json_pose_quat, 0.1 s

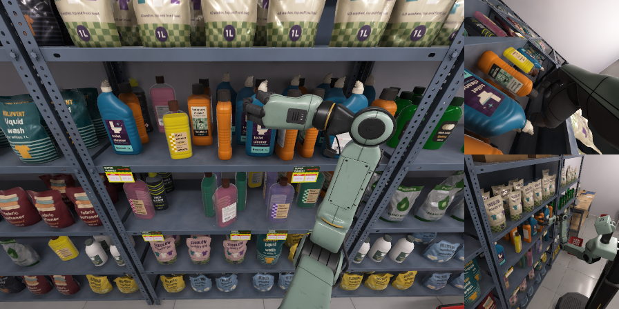R 640 -86 1361, 95 30 4, -30 95 0, 53, tips 19 20 149, 30 92 150, 8 92 150, -14 49 79. Base. Head 0 31. Camera 120 -1 1512, 85 0 -52, 0 -100 0
{"arm": {"position": [0.640, -0.086, 1.361], "rotation": [0.712, -0.106, 0.685, 0.109], "gripper": 0.053, "thumb": [0.019, 0.020, 0.149], "index": [0.030, 0.092, 0.150], "middle": [0.008, 0.092, 0.150], "ring": [-0.014, 0.049, 0.079]}, "base": [0.000, 0.000, 0.000], "head": [0.000, 0.550]}

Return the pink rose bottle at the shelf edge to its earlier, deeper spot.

{"arm": {"position": [0.628, -0.051, 1.333], "rotation": [0.713, -0.118, 0.679, 0.127], "thumb": [0.020, 0.020, 0.149], "ring": [-0.013, 0.049, 0.079]}}
